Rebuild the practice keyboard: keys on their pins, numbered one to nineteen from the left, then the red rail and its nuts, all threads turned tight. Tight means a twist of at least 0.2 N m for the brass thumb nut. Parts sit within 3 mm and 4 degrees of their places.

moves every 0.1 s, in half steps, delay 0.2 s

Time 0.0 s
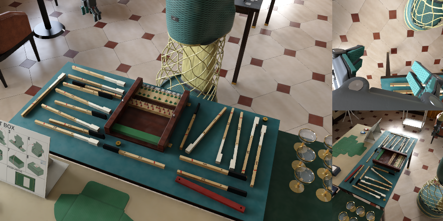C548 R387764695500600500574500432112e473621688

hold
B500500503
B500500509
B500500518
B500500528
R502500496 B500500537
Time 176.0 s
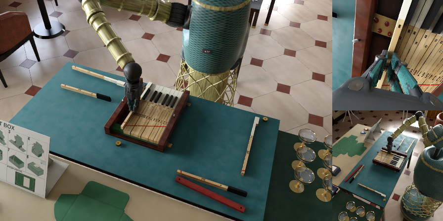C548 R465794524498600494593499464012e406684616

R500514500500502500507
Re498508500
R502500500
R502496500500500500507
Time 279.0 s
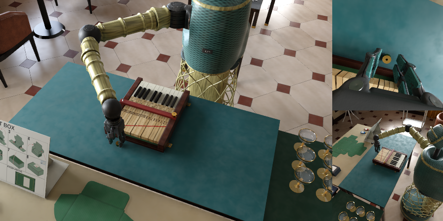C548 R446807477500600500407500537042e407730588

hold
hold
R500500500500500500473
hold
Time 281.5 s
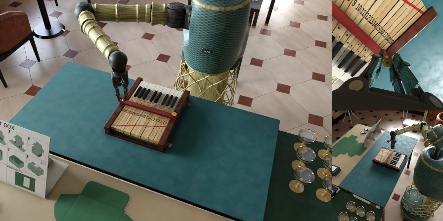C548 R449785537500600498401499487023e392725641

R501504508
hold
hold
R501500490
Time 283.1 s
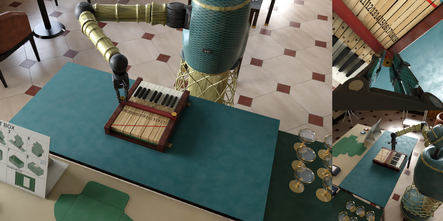C548 R449791537500600500402500483023e392726642

R500504500
R502508500
R502506500
R500502500
hold
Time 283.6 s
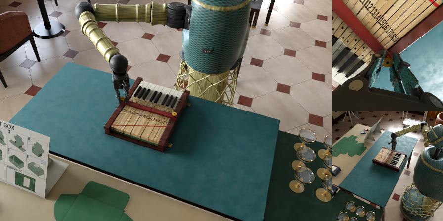C548 R449792537500600500402500483023e392726642

hold
R500502500500542500500e500506500
R500502500500584500500
R500502500500600502500
R500502500500602502500e500502498
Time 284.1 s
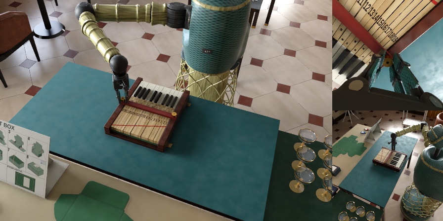C548 R449792537500600500400500495023e392727643

R500502500500602502500
R500502500500602502500
R500502500500604502500e500504498
R500502500500602502500
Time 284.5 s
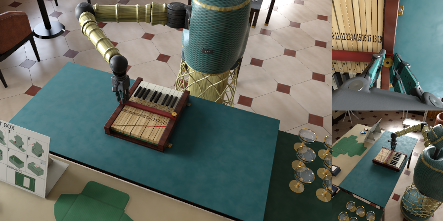C548 R449792537500600500423500564022e392727642

R500502500500600502500
R500502500500602502500
R500502500500602502500e500504498
R500502500500602502500
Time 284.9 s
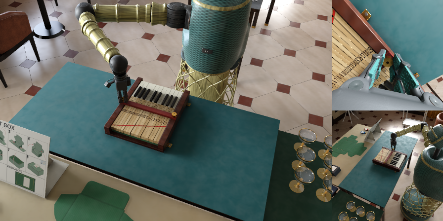C548 R449792537500600500490500600022e392727642

R500502500500602502500
R500502500500600502500
R500500500500602502504e500506498
R500500500500602502500
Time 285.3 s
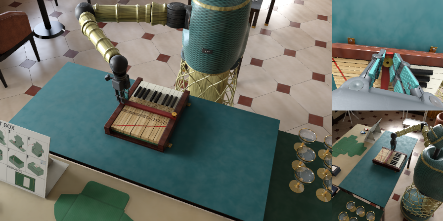C548 R449792537500600500569500572022e392727642

R500500500500600502500
R500500500500600502500
R500500500500602502500e500500500
R500500500500602502500
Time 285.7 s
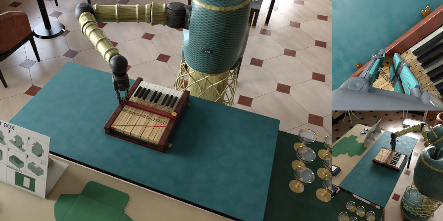C548 R449792537500600500600500505023e392727642

R500500500500602502500
R500500500500602502500e500504498
R500500500500602502500
R500500500500600502500
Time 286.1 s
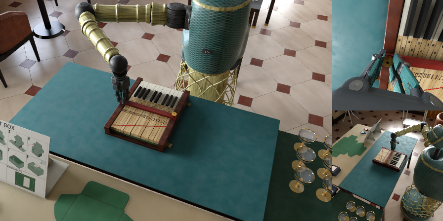C548 R449792537501600500574499433023e392727643

R500500500500600502500
R500500500500602502500e500504498
R500500500500602502500
R500500500500600502500
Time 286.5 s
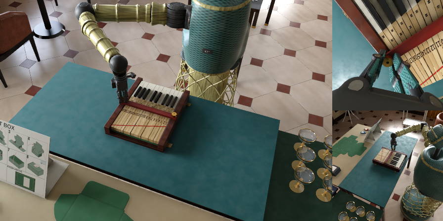C548 R449792537500600500517500402023e392727643

R500500500500600502511
R500500500500574500500
R500500500500534500500
hold
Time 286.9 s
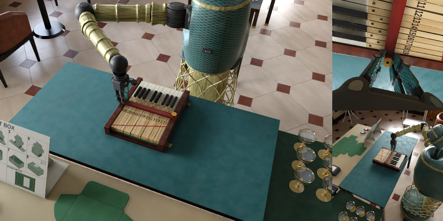C548 R449792537500600500439500421028e392726643

hold
R502498500500472500500e500506500
R502500500500432500500
R500500500500406500500
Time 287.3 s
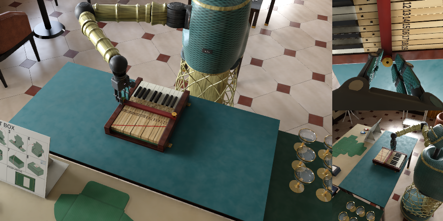C548 R449792537500600500433500426034e392726643

R500498500500396500500e500502500
R502498500500396500500
R502500500500398500500
R502500500500396498500
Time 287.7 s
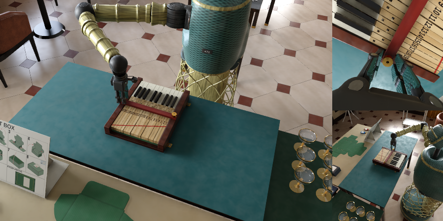C548 R449792537500600500489500401034e392727643

R502500500502396498500e500506496
R500498500502398500500
R500500500500398500500
R502500500500396500500
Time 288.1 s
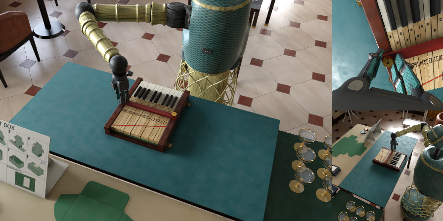C548 R449792537501600500563500422034e392727642

R502498500500396500500e500500500
R502500500500398498500
R500500500500398498500
R500498500500398500500e500504500
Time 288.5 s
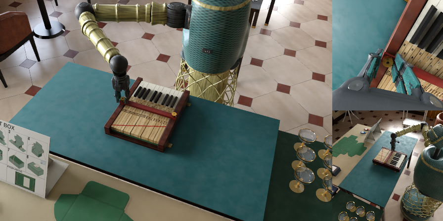C548 R449792537500600500600500498034e392727643

R502498500500396500500
R502500500500396500500
R502500500500396500500
R502498500500398500500e500506498
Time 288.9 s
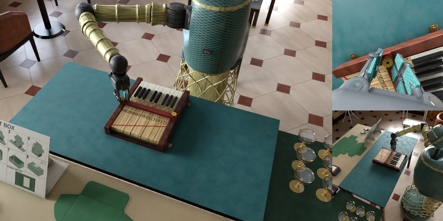C548 R449792537500600500573500569034e392727643

R502498498502396500500
R500500500502396500500
R500500500500398498500
R502498500500398498500e500502502
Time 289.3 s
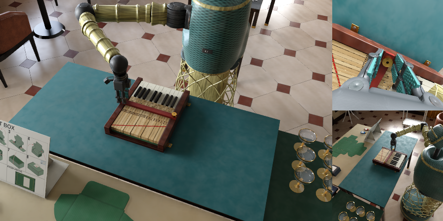C548 R449792537500600500513500599034e392727642

R502500500500398500500
R500500500500396500500
R500498500500396498500e500502502
R502498500500396498500
